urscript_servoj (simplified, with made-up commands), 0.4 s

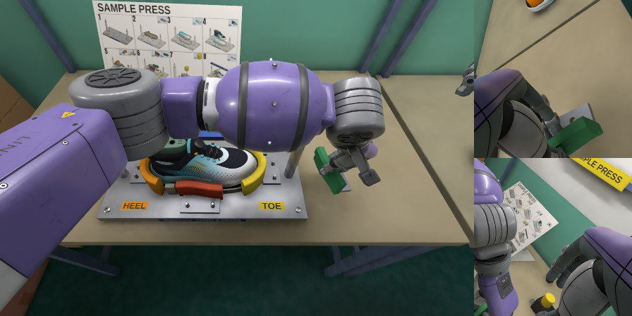R joints 121 111 -75 133 116 -50 -16, 371 -307 318, 28 19 -94, 77 54 34, 39, tips 15 20 124, 21 74 125, 4 74 125, -12 74 122. L joints 102 -5 -91 88 54 -67 25, 423 -216 90, 12 19 -97, -36 92 14, 13, tips 13 -22 127, 21 -51 122, 5 -50 121, -12 -52 119. Torso joints 423. Base. Head 0 54. Camera 162 0 494, 58 0 -81, 0 -100 0
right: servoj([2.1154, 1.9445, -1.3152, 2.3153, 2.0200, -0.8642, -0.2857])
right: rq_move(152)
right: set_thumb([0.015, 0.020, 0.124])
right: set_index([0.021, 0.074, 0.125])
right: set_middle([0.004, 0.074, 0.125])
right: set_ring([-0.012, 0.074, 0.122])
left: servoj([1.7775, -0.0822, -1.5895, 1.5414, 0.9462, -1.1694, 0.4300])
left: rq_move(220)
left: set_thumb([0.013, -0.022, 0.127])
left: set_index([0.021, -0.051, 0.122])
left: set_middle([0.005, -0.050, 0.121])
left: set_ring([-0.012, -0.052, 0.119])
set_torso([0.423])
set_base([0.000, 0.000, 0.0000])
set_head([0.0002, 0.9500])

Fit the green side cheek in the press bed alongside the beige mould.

right: servoj([2.1134, 1.9452, -1.3190, 2.3168, 2.0179, -0.8610, -0.2867])
right: rq_move(151)
left: servoj([1.9046, -0.0626, -1.5056, 1.6067, 1.0593, -1.2716, 0.4726])
left: rq_move(254)
left: set_thumb([0.012, -0.030, 0.126])
left: set_index([0.020, -0.047, 0.121])
left: set_middle([0.005, -0.048, 0.120])
left: set_ring([-0.012, -0.049, 0.118])
set_torso([0.424])
